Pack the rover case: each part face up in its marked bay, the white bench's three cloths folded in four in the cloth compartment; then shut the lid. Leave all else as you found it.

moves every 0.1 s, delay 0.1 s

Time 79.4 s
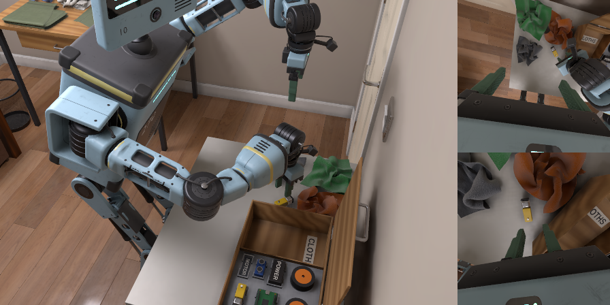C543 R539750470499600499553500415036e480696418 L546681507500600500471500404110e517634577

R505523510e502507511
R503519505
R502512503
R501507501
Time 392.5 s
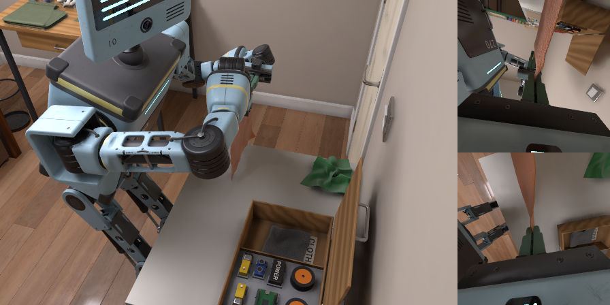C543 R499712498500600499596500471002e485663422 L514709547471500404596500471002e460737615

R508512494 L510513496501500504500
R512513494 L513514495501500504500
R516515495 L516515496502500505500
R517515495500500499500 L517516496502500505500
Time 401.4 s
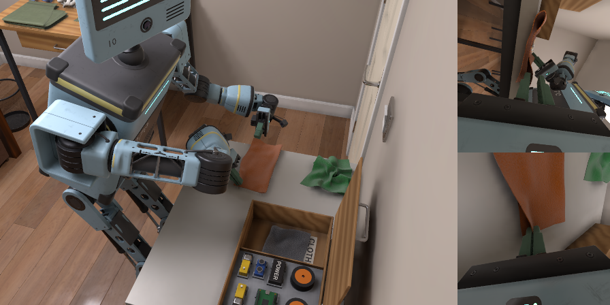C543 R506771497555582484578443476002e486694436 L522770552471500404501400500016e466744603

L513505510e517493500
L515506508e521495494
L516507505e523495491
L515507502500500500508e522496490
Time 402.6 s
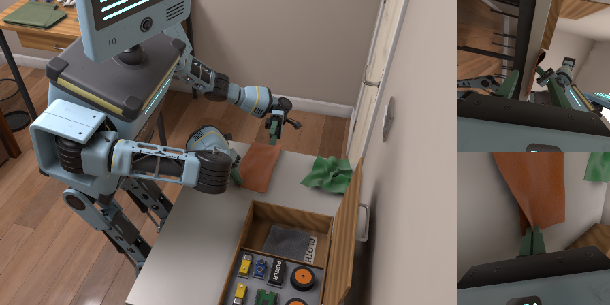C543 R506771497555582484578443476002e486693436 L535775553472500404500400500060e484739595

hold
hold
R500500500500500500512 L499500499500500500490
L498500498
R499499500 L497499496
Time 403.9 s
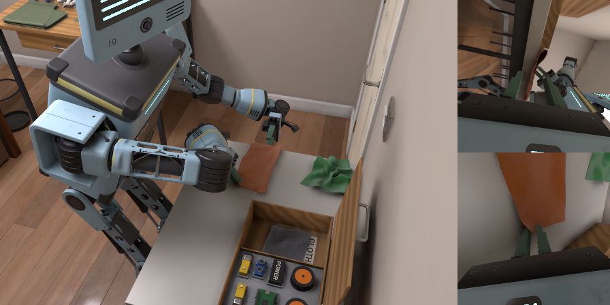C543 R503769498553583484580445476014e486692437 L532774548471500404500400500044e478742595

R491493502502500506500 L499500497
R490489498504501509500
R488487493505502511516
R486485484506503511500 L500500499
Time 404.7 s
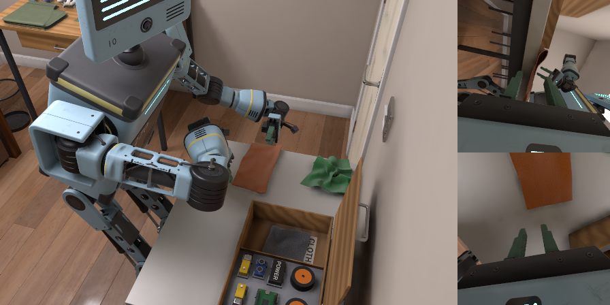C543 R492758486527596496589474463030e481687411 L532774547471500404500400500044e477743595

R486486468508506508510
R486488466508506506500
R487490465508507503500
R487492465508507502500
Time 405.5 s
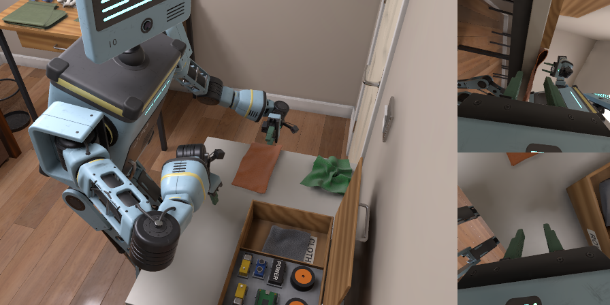C543 R480749459516598516583496444040e455684375 L532774547471500404500400500044e477743595

R495497486503503500500
R498498493
R500500497500500501500
hold
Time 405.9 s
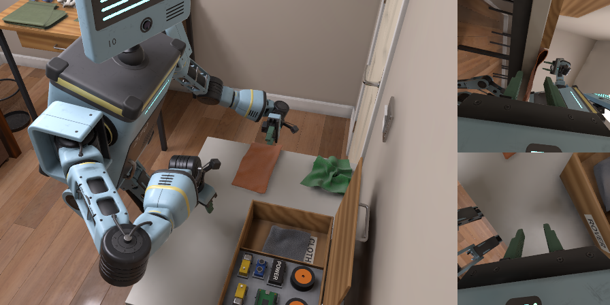C543 R477747451516597520580500440040e444682368 L532774547471500404500400500044e477743595

R500500500
hold
hold
hold
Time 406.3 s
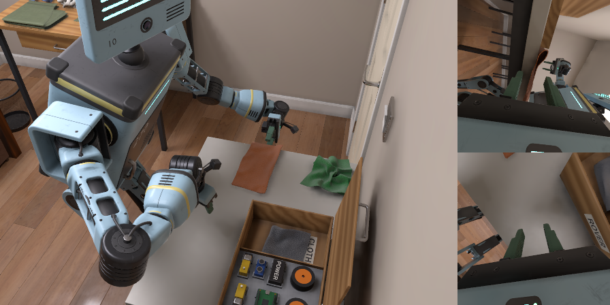C543 R477747451515597520580500440040e444682368 L532774547471500404500400500044e477743595

hold
L499500499
L499500498
hold
L500500499
L500500498
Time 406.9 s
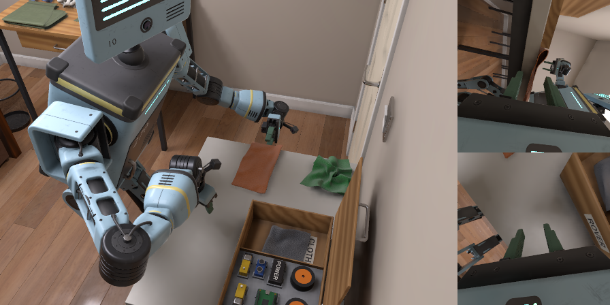C543 R477747451515597520580500440040e444682368 L531774546471500404500400500044e477743595

L499500498
L499500498
hold
L500500498
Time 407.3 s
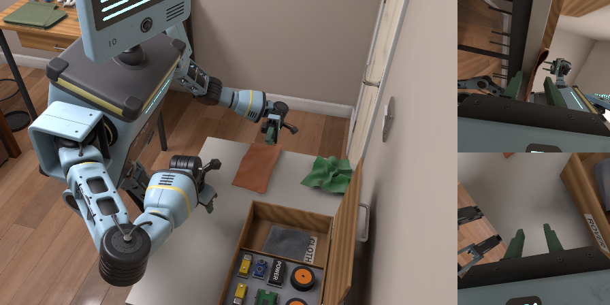C543 R477747451515597520580500440040e444682368 L531774545471500404500400500044e476743595

hold
L500500500
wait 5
L500500500500500500488
L501499500500500500474
hold
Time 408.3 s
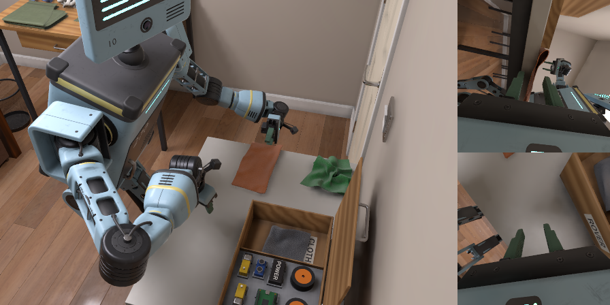C543 R477747451515597520580500440040e444682368 L531774545471500404500400500024e477743595

L500499501
hold
hold
L500500500500500500482
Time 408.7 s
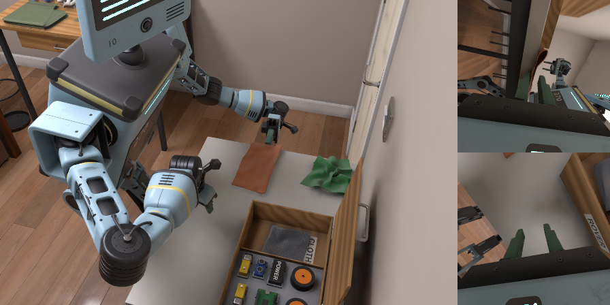C543 R477747451515597520580500440040e444682368 L531773545471500404500400500018e476743595

hold
hold
hold
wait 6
L500497500502500499500
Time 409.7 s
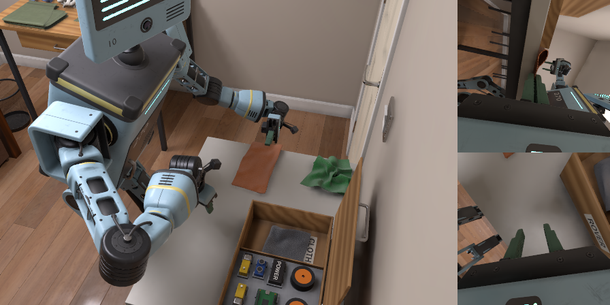C543 R477747451515597520580500440040e444682368 L531773545471500404500400500003e476743595

L500495501505500498500
L501492505509500498500
L502489508513500497500
L503487511515500496500
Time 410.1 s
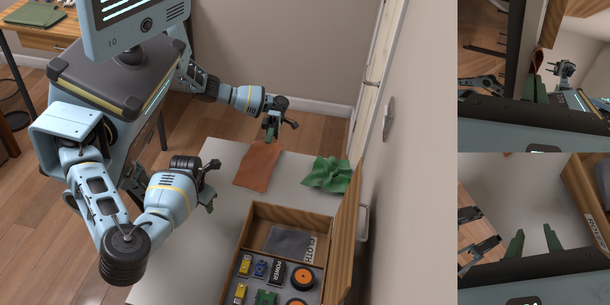C543 R477747451515597520580500440040e444682368 L532770547471514405496401487003e474741601

L503487514515500495500
L504487515515500495500
L504487515515500496500
L503487515515500496500
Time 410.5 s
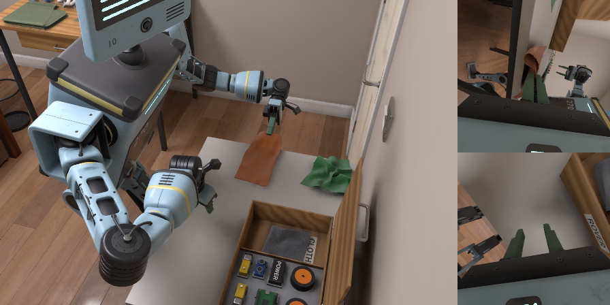C543 R477747451515597520580500440040e444682368 L533764553473537411489407464003e472735611

L503487514516500495500
L503488512516500495500
L503489511515500496500
L502489510515500496500
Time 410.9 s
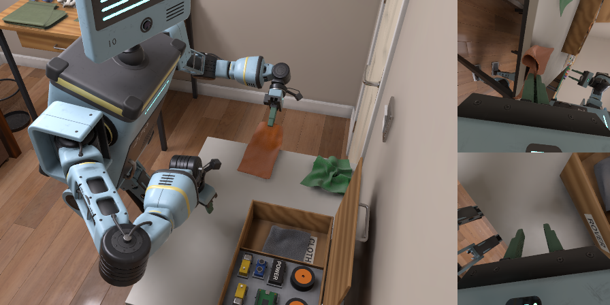C543 R477747451515597520580500440040e444682368 L535759559477559423483420443003e473728618

L502489508516500495500
L501490505516500495500
L500491502515500495500
L499492497515500495500
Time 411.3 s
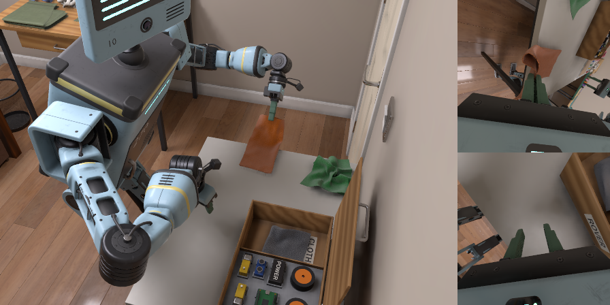C543 R477747451515597520580500440040e444682368 L535754561482578440477437426003e474721623

L498494494516500496500
L497494493516500496500
L497494493515500495500
L497494492516500496500
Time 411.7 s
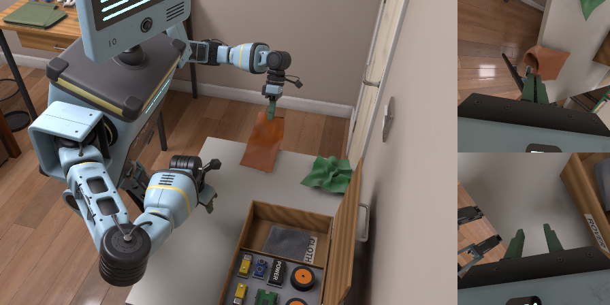C543 R477747451515597520580500440040e444682368 L534752559488591460473458413003e478717623

L497495491516500496500
L497496490515500496500
L496497488515500495500e518497488
L495498487516500495500e521494487
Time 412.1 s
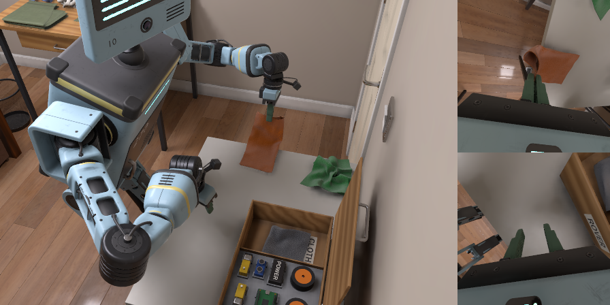C543 R477747451515597520580500440040e444682368 L533750554495598483471482406003e486716619

L495499486516500496500e523495484
L495500484515500496500e524497480
L495501482515500496500e524499476
L494503481515500496500e524499473
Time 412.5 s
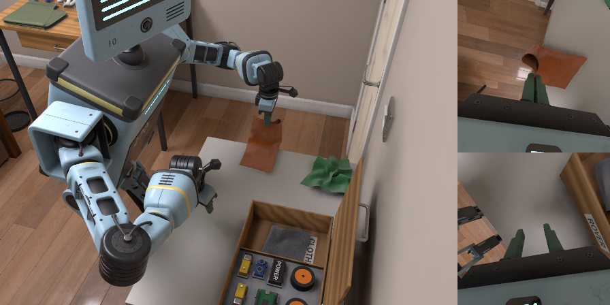C543 R477747451515597520580500440040e444682368 L530750547502600507471507405003e496714610

L493505480515500495500e526494472
L493507480514500496500e526488473
L494509481513500497500e525484473
L494512482511500497500e522486473
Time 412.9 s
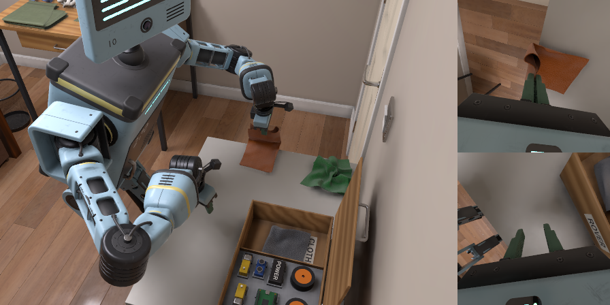C543 R477747451515597520580500440040e444682368 L527753539508595529472530409003e507710598

L494514482509500497500e517492474
L494516483508500498500e513497473
L494516484507500498500e510499474
L495518485505500499500e509500477
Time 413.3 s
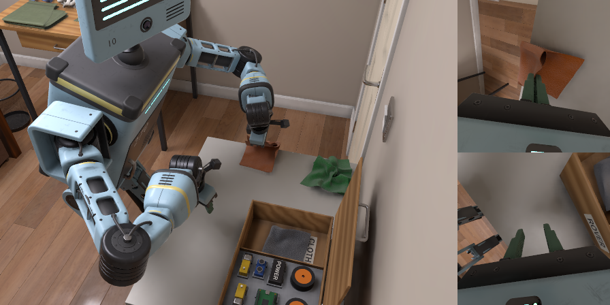C543 R477747451515597520580500440040e444682368 L525760531512590541474543414003e513708586

L496517487503500499500e507498480
L497513491502500499500e505497485
L498507494501500499500e504496490
L498504498501500500500e503496495
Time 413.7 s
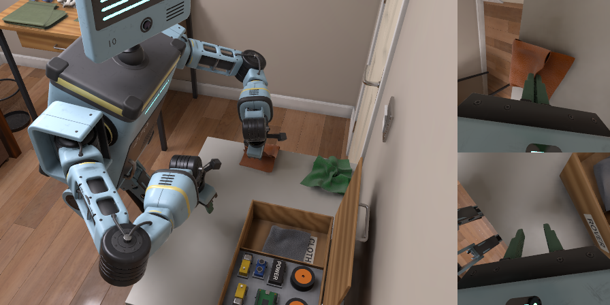C543 R477747451515597520580500440040e444682368 L523766527514588545475547415003e516707579

L499501499e503495497
hold
hold
L500500500
hold
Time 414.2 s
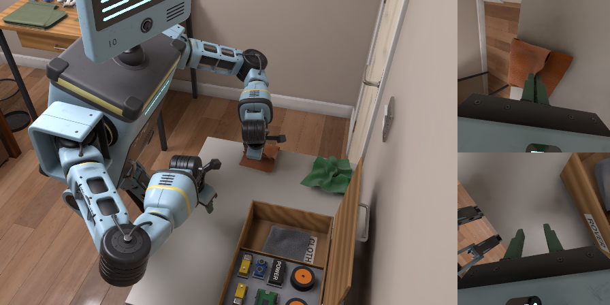C543 R477747451515597520580500440040e444682368 L523766527514588545474547415003e517705578

hold
L500501499
L499501497e502495496
L498502495e504493493
L497504493e504495491
L496506492e503497490
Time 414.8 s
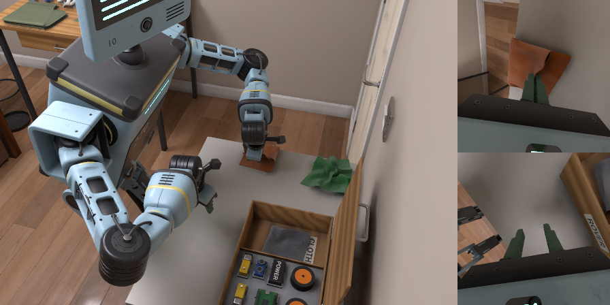C543 R477747451515597520580500440040e444682368 L522767525514588545474547416003e518704576

L497505492e503497490
L497506493e502497491
L497506494e502497491
L498504495e502496493
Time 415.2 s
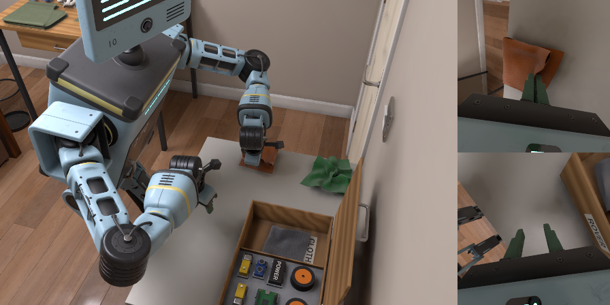C543 R477747451515597520580500440040e444682368 L521769522514588545474547416003e519702572

L499504498e502496495
L500501499e503494496
Le502494497
hold
